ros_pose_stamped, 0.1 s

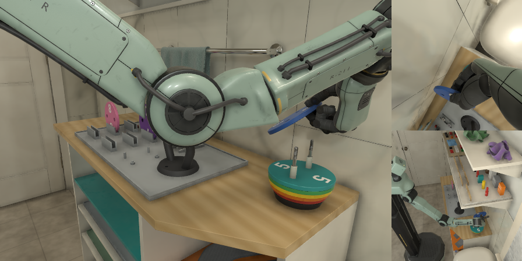R 760 -16 215, 9 95 -29, 29 -30 -91, 5, tips 19 41 149, 28 64 150, 8 65 149, -13 52 67. Base. Camera 225 -427 345, 45 84 -29, 88 -47 1
pose: {position: {x: 0.7600, y: -0.0162, z: 0.2147}, orientation: {x: -0.797, y: -0.091, z: -0.120, w: 0.585}}
gripper: {position: 0.0045}
thumb: {thumb_x: 0.0194, thumb_y: 0.0409, thumb_z: 0.1487}
index: {index_x: 0.0283, index_y: 0.0635, index_z: 0.1497}
middle: {middle_x: 0.0076, middle_y: 0.0655, middle_z: 0.1491}
ring: {ring_x: -0.0134, ring_y: 0.0518, ring_z: 0.0672}
base: {forward: 0.0000, left: 0.0000, turn_left: 0.000}

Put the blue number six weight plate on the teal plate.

pose: {position: {x: 0.7399, y: -0.0645, z: 0.2066}, orientation: {x: -0.754, y: -0.038, z: -0.126, w: 0.644}}
gripper: {position: 0.0000}
thumb: {thumb_x: 0.0297, thumb_y: 0.0795, thumb_z: 0.1307}
index: {index_x: 0.0264, index_y: 0.0452, index_z: 0.1417}
middle: {middle_x: 0.0064, middle_y: 0.0482, middle_z: 0.1403}
ring: {ring_x: -0.0134, ring_y: 0.0518, ring_z: 0.0673}
base: {forward: 0.0001, left: 0.0000, turn_left: 0.000}
